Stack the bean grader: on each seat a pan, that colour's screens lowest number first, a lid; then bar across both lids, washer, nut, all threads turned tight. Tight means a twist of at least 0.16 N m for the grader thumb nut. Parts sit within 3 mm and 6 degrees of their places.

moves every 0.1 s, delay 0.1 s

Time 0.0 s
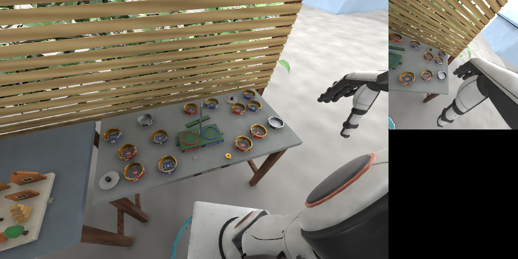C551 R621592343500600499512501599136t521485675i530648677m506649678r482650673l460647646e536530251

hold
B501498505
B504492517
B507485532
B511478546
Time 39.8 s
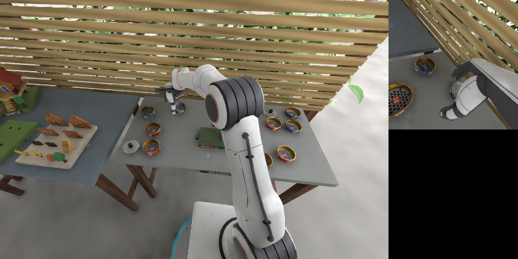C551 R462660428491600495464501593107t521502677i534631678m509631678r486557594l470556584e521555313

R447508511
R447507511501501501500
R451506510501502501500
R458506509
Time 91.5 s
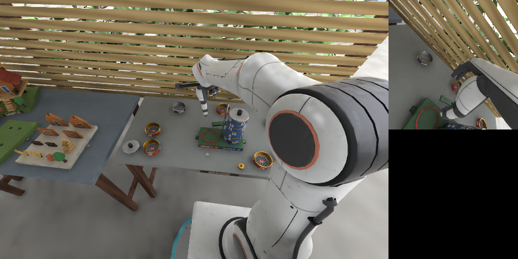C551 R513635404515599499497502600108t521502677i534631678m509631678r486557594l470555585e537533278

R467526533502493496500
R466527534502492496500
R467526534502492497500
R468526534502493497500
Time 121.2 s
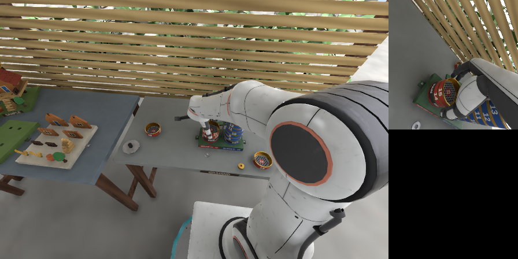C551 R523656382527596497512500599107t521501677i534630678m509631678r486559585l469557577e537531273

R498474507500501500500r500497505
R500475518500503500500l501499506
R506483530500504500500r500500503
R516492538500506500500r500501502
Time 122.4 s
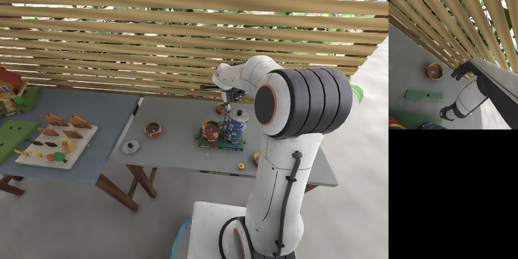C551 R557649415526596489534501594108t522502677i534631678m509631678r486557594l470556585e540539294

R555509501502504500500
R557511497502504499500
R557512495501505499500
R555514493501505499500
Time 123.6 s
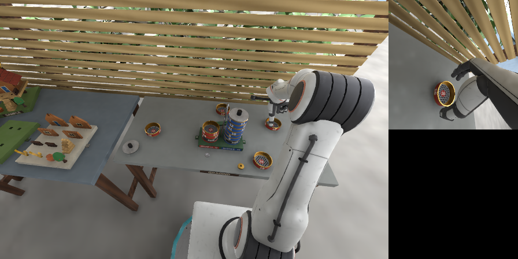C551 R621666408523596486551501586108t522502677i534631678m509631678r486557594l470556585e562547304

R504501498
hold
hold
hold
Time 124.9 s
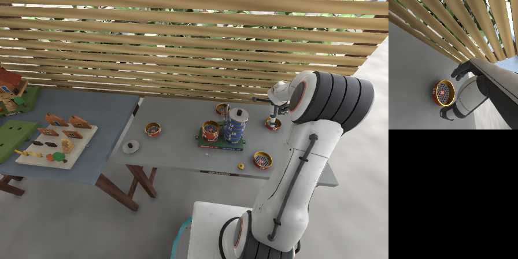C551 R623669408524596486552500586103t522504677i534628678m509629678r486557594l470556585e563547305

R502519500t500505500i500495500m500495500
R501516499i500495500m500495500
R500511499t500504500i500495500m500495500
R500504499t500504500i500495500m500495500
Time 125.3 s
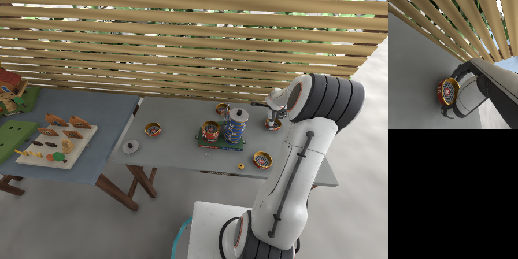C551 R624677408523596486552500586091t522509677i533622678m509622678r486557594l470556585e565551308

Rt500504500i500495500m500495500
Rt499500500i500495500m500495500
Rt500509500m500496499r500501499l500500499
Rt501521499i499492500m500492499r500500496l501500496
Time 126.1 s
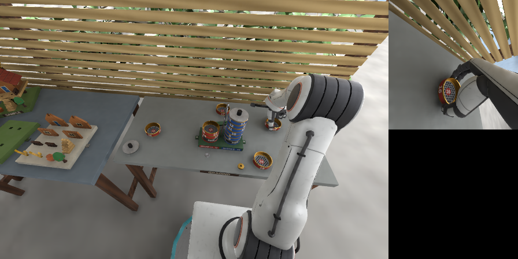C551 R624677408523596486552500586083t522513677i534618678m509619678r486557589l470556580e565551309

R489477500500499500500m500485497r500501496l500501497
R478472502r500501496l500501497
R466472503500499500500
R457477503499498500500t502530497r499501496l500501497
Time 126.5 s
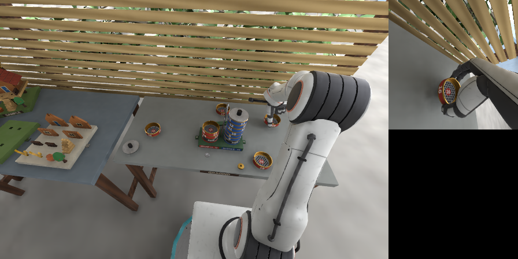C551 R617667409524596487551499586083t521513677i534617678m509618678r486558584l470558576e562547305

R451480504499497500500
R451483504
R450484504500498501500r500502498l500501498
R450486503499497501500
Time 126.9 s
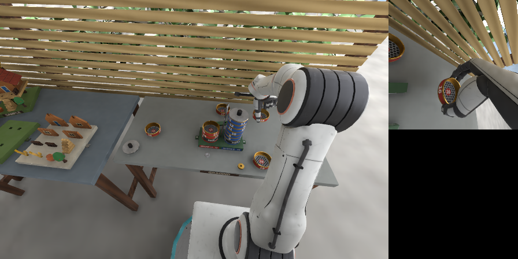C551 R597659411525596487548499588083t522513677i534617678m509618678r486558581l469559573e553543301

R450486503499497501500
R449487502500498501500r499502499
R449486501500497501500
R450486499499497500500
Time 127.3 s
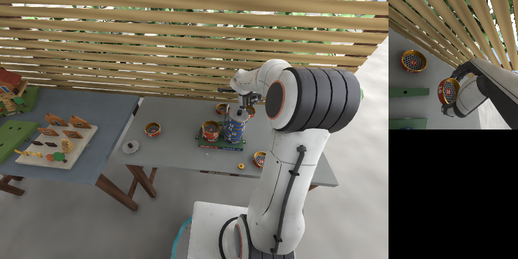C551 R575653412525596488544499590083t522513677i534617678m509618678r486561579l469559572e546540297

R450486496499496501500
R450487493500495501500
R450487488500495501500
R451487485499494501500
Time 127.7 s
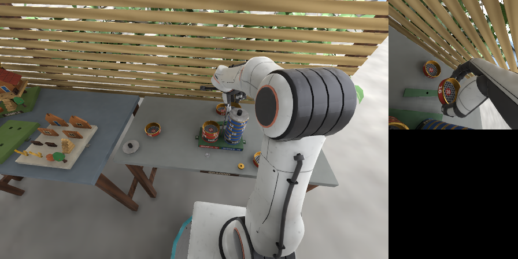C551 R553648411526596490538499592083t522513677i534617678m509618678r485561579l469559572e540538293

R454487481499493501500
R456488476499492501500
R458488472500491501500
R462490468500491501500
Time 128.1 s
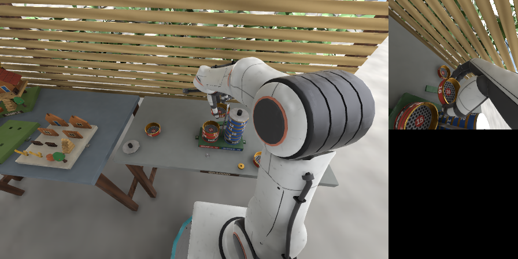C551 R533642402527596493528499596083t522513677i534617678m509618678r485561579l469559572e536535285

R472494463499491501500
R484498461499491501500
R496506467499493501500
R504512475499495501500
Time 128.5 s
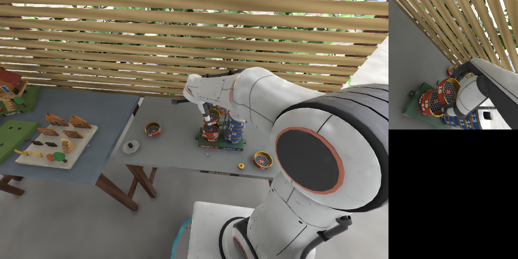C551 R522641387528596497515498599083t522513677i534617678m509618678r485561579l469559572e538531271

R505514485
R503511495
R501507499
R501502499499500500500t503530497
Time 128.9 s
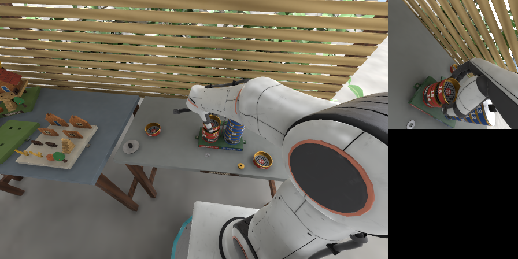C551 R523646382527596497512499599083t522513677i534617678m509618678r485561579l469559572e539530267

hold
hold
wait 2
R501499500
R502499500
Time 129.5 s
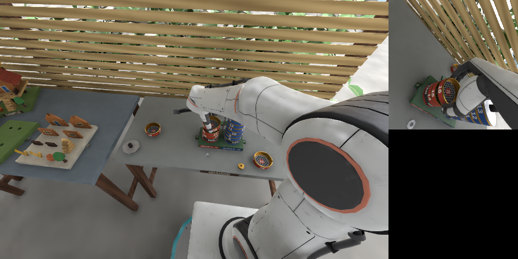C551 R523646382528596497512500599083t523513677i534617678m509618678r485561579l469559572e539530267

hold
hold
hold
R501504499
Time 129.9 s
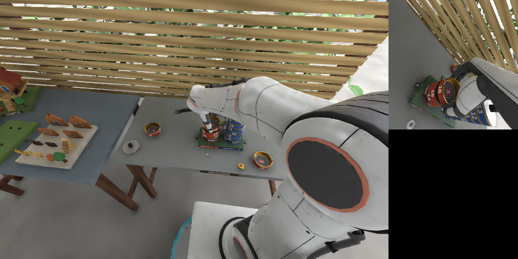C551 R523646382528596497512500599083t523513677i534617678m509618678r485561579l469559572e539530267

R501508499
R501509500
R500506500
R501503499
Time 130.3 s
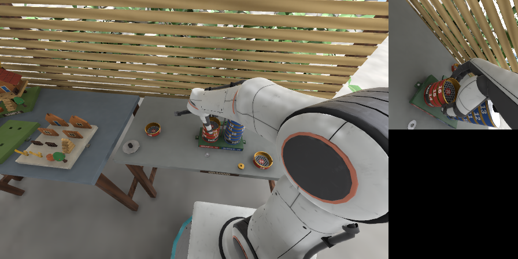C551 R524650382528596497512500599083t523513677i534617678m509618678r485561579l469559572e538531269

hold
R501501499
hold
Rt501523498i499489499m500490498
Rt500508500i500496500m500496500
R501500499t500499500i500501500m500501500
Rt500499500i500501500m500501500
Rt500499500i500502500m500502500
Rt500498500i500502500m500502500
Rt500495500i500506500m500506500r500499502l500499502
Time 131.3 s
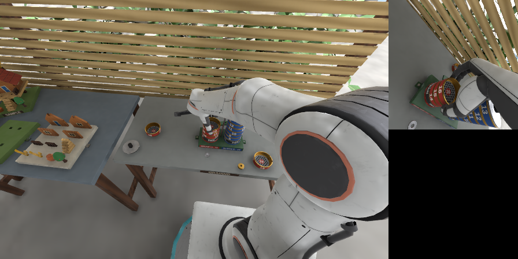C551 R523650382528596497512500599088t522510677i534620678m509620678r485561579l469559572e538531269

Rt500490500i500511500m500511500
R501495499t499493500r500497509l501497507
R501489499m500505500r500498506l501498504
R500481502r501496506l501498508
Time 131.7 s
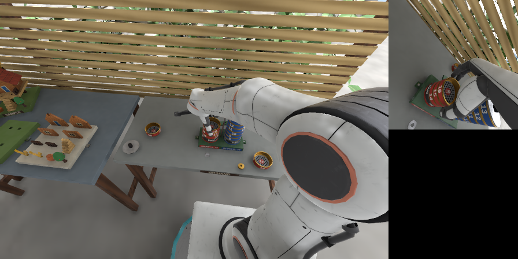C551 R524649382528596497512500599107t522502677i534630678m509631678r486558585l469557577e538531269

R499476507500501500500r501498505l501499506
R502476520500503500500i499500500l501499506
R507482536500506500500r500500503
R514492546500508500500r499501502
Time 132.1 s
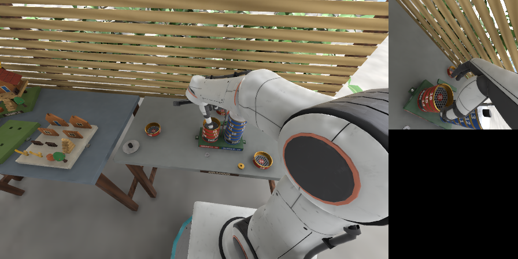C551 R524640389527596496515500599108t521501677i534631678m509631678r487556591l470555584e539531269

R520500549500509500500r499501502
R523509547500510500500
R524517545501510500500r500501501
R523525543502509499500
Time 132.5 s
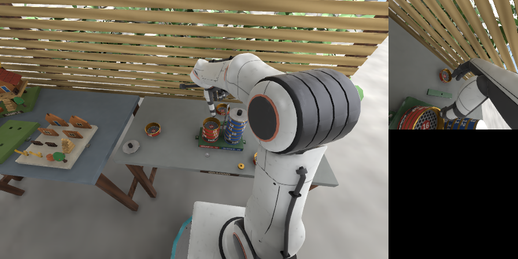C551 R532641410526596490529502596108t521502677i533631678m509631678r486557593l470555585e535536287

R523529540502509499500
R523531538502508499500
R522532538502508499500
R521532535502508500500
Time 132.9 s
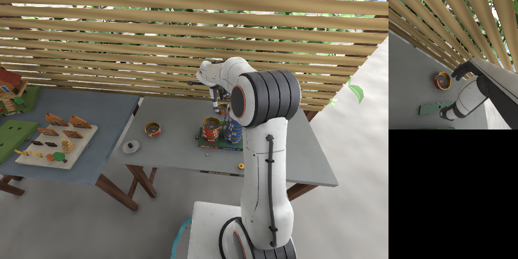C551 R542654427525596487542502591108t521502677i533631678m509631678r486557593l470555585e534547307

R518528531502507500500
R514521523502505499500
R509513515502503499500
R506507508502502499500
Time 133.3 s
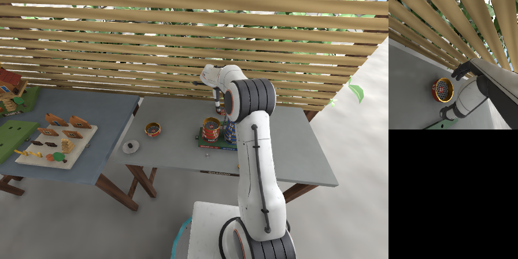C551 R548666439524596484550502586108t521502677i533631678m509631678r486557593l470555585e534560322

hold
hold
hold
hold
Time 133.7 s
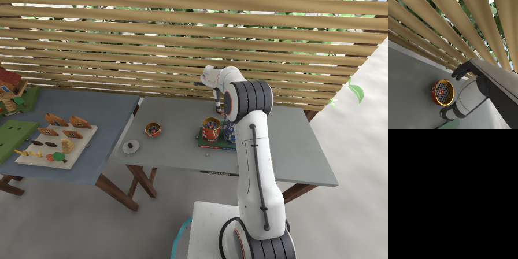C551 R549667440524596485551500586108t521502677i533631678m509631678r486557593l470555585e534563324

R501506500t500502500i500498500m500497500
R502512501t500504500i500496500m500495500
R503518500t500504500i500496500
R502519500t500504500i500496500m500495500
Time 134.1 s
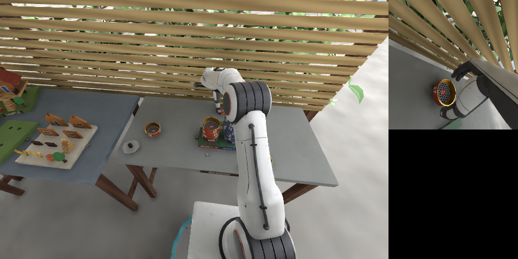C551 R550671441524596486551500586102t522504677i533628678m509627678r486557593l470555585e534564325

R501516499t500504500i500495500m500495500
R500510499t500504500m500495500
R500504499t500504500i500495500m500495500
Rt500504500i500495500m500495500
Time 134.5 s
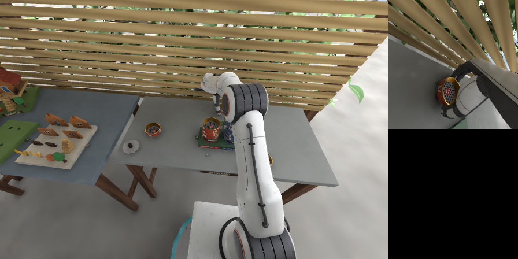C551 R550677441524596485551500586092t522509677i533623678m509621678r486557593l470555585e534567327

Rt500504500i500495500m500495500
Rt500499500i500495500m500499500
R501499499t500504500i500499500m500498499
Rt500516500i500494500m500493499r500500497l501501497
R501498499t501527498i499490499m500488498r500500496l501501496
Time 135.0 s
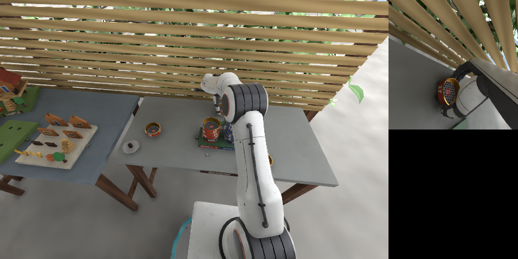C551 R550677441524596486551500586087t522510677i533618678m509618678r486557593l470555585e534567327

R501492499t501529497i499487499m499487498r500500496
R500485498t501529497i499485499m499485497r500500496l501501496
R496473492500499501500m499484497r500500496
R491465485500497501500m500484497r500501496l501501497
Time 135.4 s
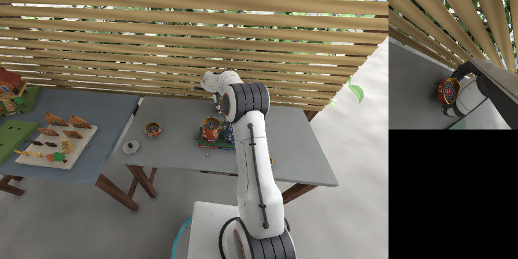C551 R550673440524596486551500586083t521513677i533618678m509618678r486557588l470557579e534566326

R485460476500494500500r500501496l500501497
R481462470500493500500
R479464466500493500500t502529497r499501496l500501497
R478466464499493500500
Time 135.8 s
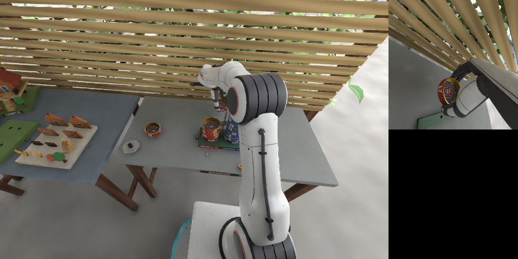C551 R543657430525596489543499590083t521513677i534617678m509618678r486558584l470558576e534553314

R478468464498492500500r499501497l500501497
R478470463498492500500
R478472461499492500500r500502498
R478473458499492500500
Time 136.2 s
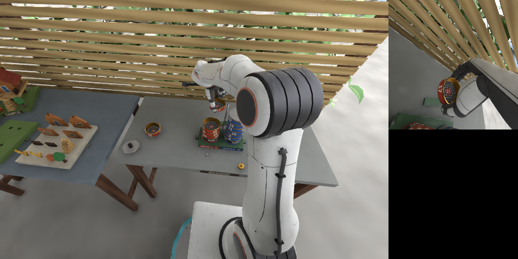C551 R533644415527596492532499595083t522513677i534617678m509618678r486559580l469559573e534541297

R479478456498492501500
R481483454498492501500
R486489453499492501500
R491494455499493500500
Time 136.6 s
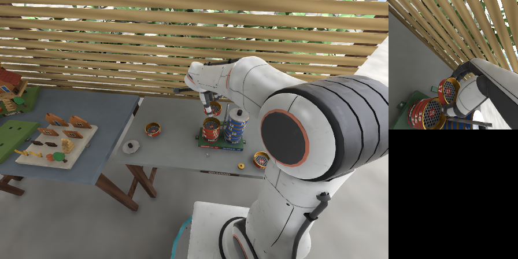C551 R524635396527596496520499598083t522513677i534617678m509618678r486560580l469559573e536533278

R498503463498495500500
R504510473498496501500
R504513486
R502511495499499500500
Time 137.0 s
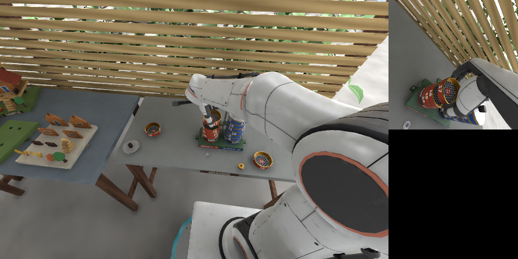C551 R523637383527596498512499599083t522513677i534617678m509618678r486560580l469559573e540530264

R501507499
R501502500499500500500
hold
hold
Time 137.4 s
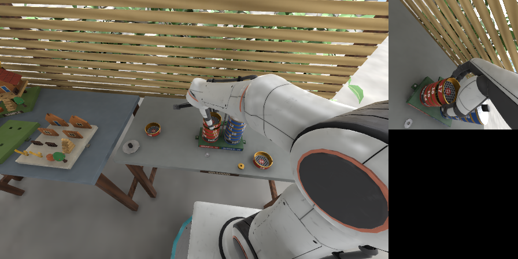C551 R523640382528596497511500599083t522513677i534617678m509618678r486560580l469559573e540530264

R501504499
R501508500
R501509500
R501507499
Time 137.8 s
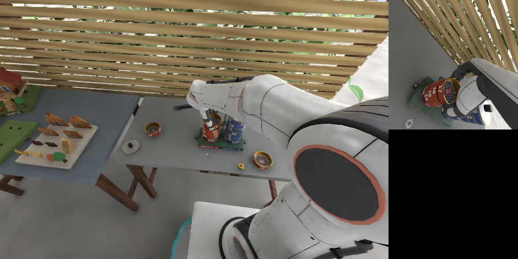C551 R524643382528596497511500599083t522513677i534617678m509618678r486560580l469559573e540530265

R501504499
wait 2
Rt501515499i499493499m500492499
R501500499t500499500i500499500m500499500
Ri500501500m500501500
Rt500499500i500502500m500502500
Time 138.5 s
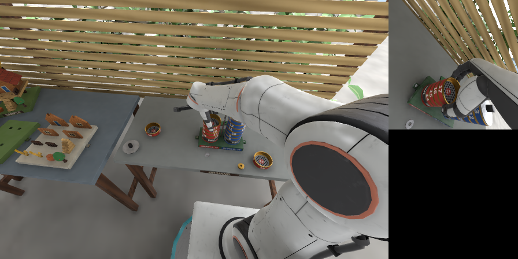C551 R524644382528596497512500599085t522511677i534618678m509618678r486560580l469559573e540530266

Rt500499500i500503500m500502500
Rt500498500i500503500m500503500
Rt500492500i500509500m500509500r500500504l501498503
R501495499t500491500i500510500m500511500r500498505l501496505
R501489499t500495500m500508500r500496506l501497507
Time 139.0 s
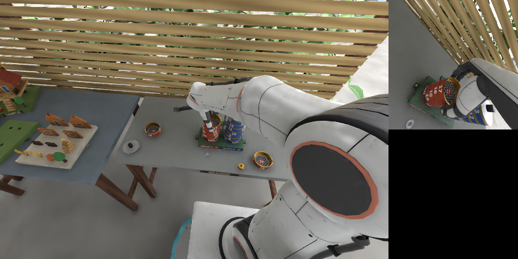C551 R524644382528596497511500599094t522507677i534623678m509623678r486560580l469559573e540530266

R498482500r500498508
R494478500
R484483502500498500500r500501505l501500502
R470493504500495500500r500500503l500500502
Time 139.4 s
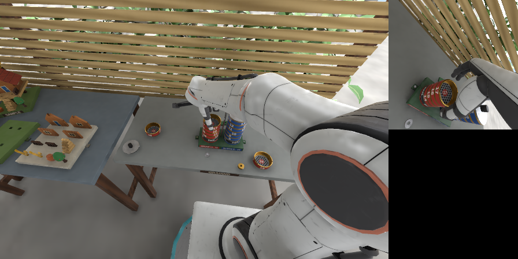C551 R522637382528596497511500599107t521502677i534630678m509631678r486557590l470556580e540530263

R458505506500493500500r500500503l500500503
R452512507500493500500
R451517507500493501500l501500502
R451519507500492501500
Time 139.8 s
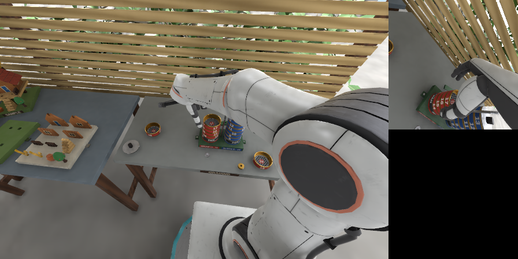C551 R506638385529596499503500600107t521502677i534631678m509631678r486557593l469556583e536531270

R451519506500492501500
R451520507500492501500l500500501
R451520507501493501500
R452520507501493502500
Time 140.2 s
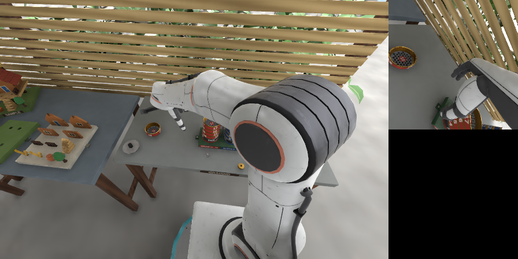C551 R484647389529596502491501600107t521502677i534631678m509631678r486557594l470555584e526535280

R451520507500492502500
R452520507500492501500
R451520507501492501500
R451520507501493502500
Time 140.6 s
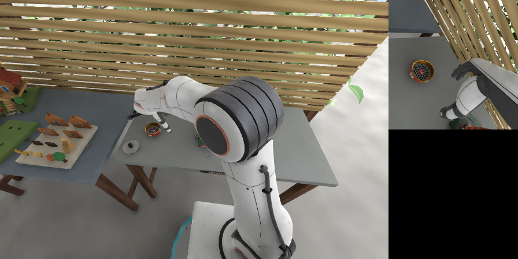C551 R462656392528596504480501598107t521502677i534631678m509631678r486557594l470555585e515541289

R454519506501493502500
R460516506501494501500
R470512504501495501500
R481507503501496502500
